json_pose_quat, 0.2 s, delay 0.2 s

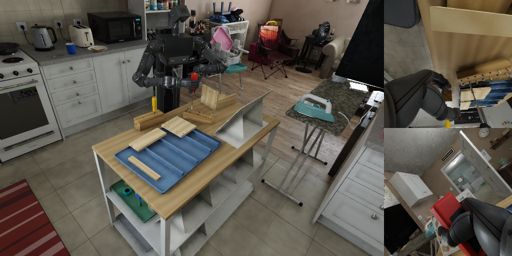R 625 -136 1075, 8 100 -4, 98 -7 17, 4, tips 19 26 101, 15 48 97, 4 38 94, -11 41 97, -26 53 92. L 509 -99 955, 77 -63 0, 23 27 94, 44, tips 13 -11 105, 20 -68 105, 5 -67 105, -9 -33 55, -18 -33 50. Base. Camera 1744 -946 1646, -67 47 -57, 53 84 7
{"right": {"position": [0.625, -0.136, 1.075], "rotation": [0.425, -0.484, -0.533, -0.548], "gripper": 0.004, "thumb": [0.019, 0.026, 0.101], "index": [0.015, 0.048, 0.097], "middle": [0.004, 0.038, 0.094], "ring": [-0.011, 0.041, 0.097], "little": [-0.026, 0.053, 0.092]}, "left": {"position": [0.509, -0.099, 0.955], "rotation": [0.681, 0.576, 0.414, 0.183], "gripper": 0.044, "thumb": [0.013, -0.011, 0.105], "index": [0.020, -0.068, 0.105], "middle": [0.005, -0.067, 0.105], "ring": [-0.009, -0.033, 0.055], "little": [-0.018, -0.033, 0.050]}, "base": [0.000, 0.000, 0.000]}

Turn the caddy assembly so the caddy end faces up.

{"right": {"position": [0.625, -0.137, 1.091], "rotation": [0.424, -0.484, -0.534, -0.548], "gripper": 0.000, "thumb": [0.017, 0.054, 0.090], "index": [0.017, 0.034, 0.091], "middle": [0.007, 0.030, 0.088], "ring": [-0.009, 0.032, 0.093], "little": [-0.022, 0.048, 0.091]}, "left": {"position": [0.509, -0.098, 0.955]}}
